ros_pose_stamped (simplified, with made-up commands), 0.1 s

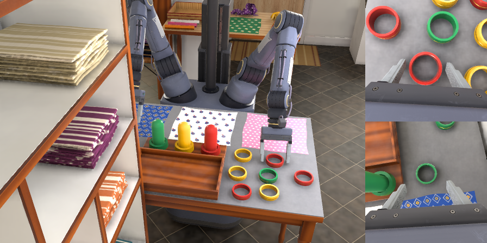R 489 -265 103, 50 -4 -86, -8 -100 -1, 84. L 535 327 17, 50 5 -87, 9 -100 0, 84. Base. Camera 1716 233 940, -82 -18 -55, -20 98 -2
right_pose: {position: {x: 0.4893, y: -0.2653, z: 0.1031}, orientation: {x: 0.965, y: -0.039, z: 0.260, w: 0.008}}
right_gripper: {position: 0.0842}
left_pose: {position: {x: 0.5351, y: 0.3267, z: 0.0172}, orientation: {x: -0.965, y: -0.041, z: -0.258, w: 0.012}}
left_gripper: {position: 0.0836}
base: {forward: 0.0000, left: 0.0000, turn_left: 0.000}

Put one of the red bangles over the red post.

right_pose: {position: {x: 0.4898, y: -0.2639, z: 0.1034}, orientation: {x: 0.965, y: -0.039, z: 0.261, w: 0.008}}
left_pose: {position: {x: 0.5354, y: 0.3282, z: 0.0174}, orientation: {x: -0.965, y: -0.041, z: -0.258, w: 0.012}}
